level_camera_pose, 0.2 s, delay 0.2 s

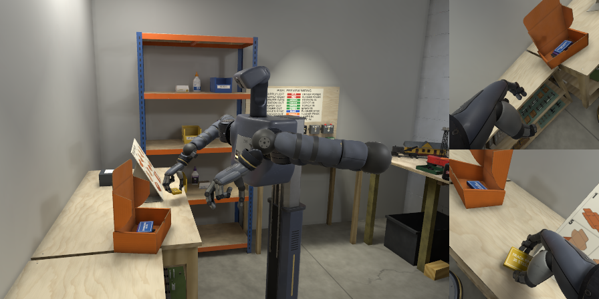R -248 534 1610, 7 98 -20, -88 -3 -47, 41, tips 14 14 124, 24 69 126, 7 70 125, -10 41 57, -21 40 52. L 11 359 951, 0 100 0, 100 0 0, 65, tips 15 -7 124, 23 -87 125, 6 -87 125, -10 -40 66, -21 -39 59. Base. Camera 607, 0 20 98, 100 -1 0
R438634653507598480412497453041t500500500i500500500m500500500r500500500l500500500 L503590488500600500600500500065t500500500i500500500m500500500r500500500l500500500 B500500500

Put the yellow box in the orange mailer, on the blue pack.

R428620634506598480408498461025t502514498i499493498m499493498r499501499l500501499
